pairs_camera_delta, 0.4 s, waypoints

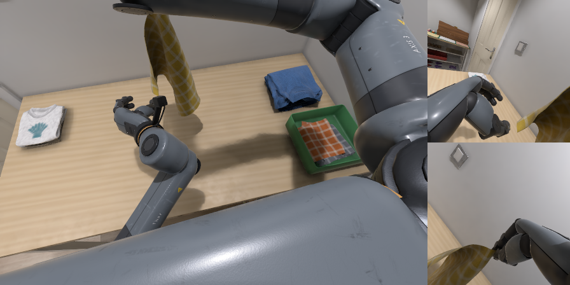R -110 -293 394, 16 17 97, -37 -90 22, 0, tips 15 44 123, 24 51 125, 6 51 126, -13 47 121. L -199 -107 533, 2 -56 83, 100 2 -1, 44, tips 17 -17 123, 26 -77 125, 6 -77 125, -15 -77 121. Base. Camera 667, 0 -46 -89

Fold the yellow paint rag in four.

R: position x=+0 y=+0 z=+0 rotation rx=+0.0 ry=-0.1 rz=+0.0 grip=+1 thumb thumb_x=+6 thumb_y=+28 thumb_z=-13 index index_x=-2 index_y=-17 index_z=-8 middle middle_x=+0 middle_y=-11 middle_z=-6 ring ring_x=+0 ring_y=+0 ring_z=+0 | L: position x=+19 y=-3 z=-2 rotation rx=+1.1 ry=-4.4 rz=-8.4 grip=-1 thumb thumb_x=+0 thumb_y=+0 thumb_z=+0 index index_x=+0 index_y=+0 index_z=+0 ring ring_x=+0 ring_y=+0 ring_z=+0 | base forward=+0 left=+0 turn_left=+0.0
